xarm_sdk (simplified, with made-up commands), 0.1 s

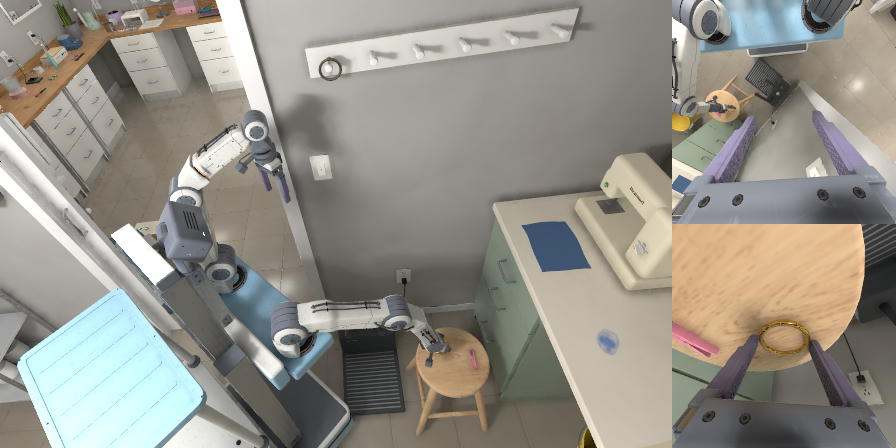R 744 -446 463, 42 7 -90, -17 99 0, 73. L 506 41 1255, 0 0 -100, 0 100 0, 80. Camera 61 -775 2035, 43 54 -73, 68 -72 -13
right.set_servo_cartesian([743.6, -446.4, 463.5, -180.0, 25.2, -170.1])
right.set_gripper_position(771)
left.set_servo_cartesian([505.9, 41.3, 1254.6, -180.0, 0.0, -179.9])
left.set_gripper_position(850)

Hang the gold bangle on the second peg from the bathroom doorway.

right.set_servo_cartesian([742.8, -446.1, 461.3, -180.0, 25.0, -170.1])
right.set_gripper_position(665)
left.set_servo_cartesian([506.1, 41.2, 1254.6, -180.0, 0.0, -179.9])
